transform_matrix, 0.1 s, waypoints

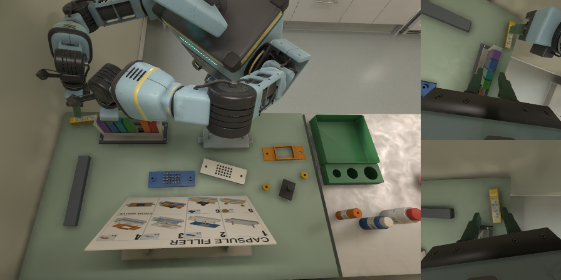R 564 -223 95, 34 -10 -94, -53 -84 -10, 46. L 510 -69 166, 16 -33 -93, -63 -76 16, 34. Base. Camera 576 396 799, -33 -24 -91, -68 73 6
right matrix: 0.778 -0.529 0.339 0.564 -0.530 -0.842 -0.098 -0.223 0.337 -0.104 -0.936 0.095; gripper: 0.046
left matrix: 0.758 -0.632 0.159 0.510 -0.563 -0.758 -0.330 -0.069 0.329 0.161 -0.930 0.166; gripper: 0.034
base: 0.000 0.000 0.000

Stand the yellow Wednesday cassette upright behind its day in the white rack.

right matrix: 0.765 -0.583 0.273 0.565 -0.555 -0.812 -0.180 -0.224 0.327 -0.014 -0.945 0.087
left matrix: 0.852 -0.510 0.118 0.545 -0.390 -0.769 -0.507 -0.063 0.349 0.386 -0.854 0.196
